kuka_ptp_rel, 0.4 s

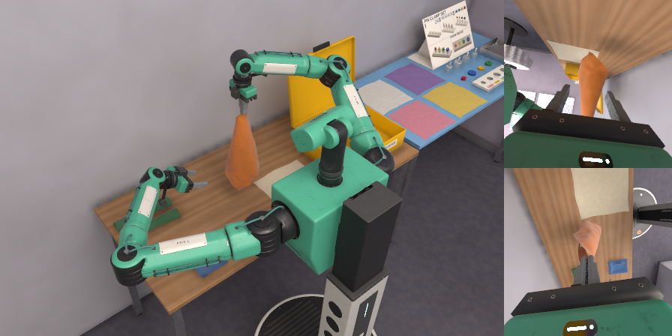R joints 117 19 -86 86 115 -105 -19, 549 -31 445, 0 -1 -100, -100 1 0, 2. L joints 87 71 -90 112 142 -53 -69, 519 212 254, 1 -87 -49, 100 1 1, 70. Torso joints 619. Base. Camera -674 847 1519, 59 -44 -67, -61 -79 -1

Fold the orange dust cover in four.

R: GRIP(0.0)
